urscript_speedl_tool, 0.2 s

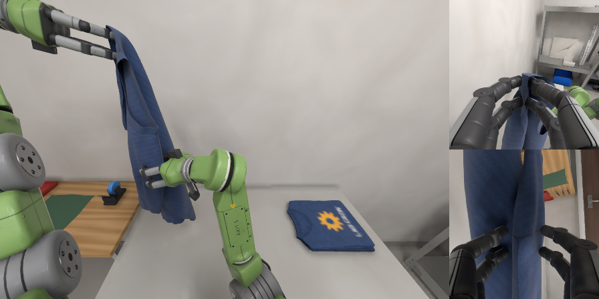R -197 294 366, -78 37 50, -54 0 -84, 45, tips 19 -30 147, 18 31 147, -18 30 147, -18 -31 147. L -241 -7 417, 91 31 29, 31 0 -95, 0, tips 19 7 148, 18 -8 148, -18 -8 148, -18 8 148. Base. Head 0 32. Camera 823, 0 53 85, 100 0 0

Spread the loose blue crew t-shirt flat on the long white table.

speedl(in_tool([0.000, 0.007, -0.002, 0.00, 0.00, 0.00]), a=5) # right
rq_move(183) # right
set_thumb([0.000, 0.015, 0.000]) # right
set_index([0.000, -0.011, 0.000]) # right
set_middle([0.000, -0.015, 0.000]) # right
set_ring([0.000, 0.011, 0.000]) # right
speedl(in_tool([0.000, 0.000, 0.000, 0.00, 0.00, 0.00]), a=5) # left
rq_move(255) # left
set_thumb([0.000, 0.000, 0.000]) # left
set_index([0.000, 0.000, 0.000]) # left
set_middle([0.000, 0.000, 0.000]) # left
set_ring([0.000, 0.000, 0.000]) # left
set_base([0.000, 0.000, 0.00])
set_head([0.00, 0.00])
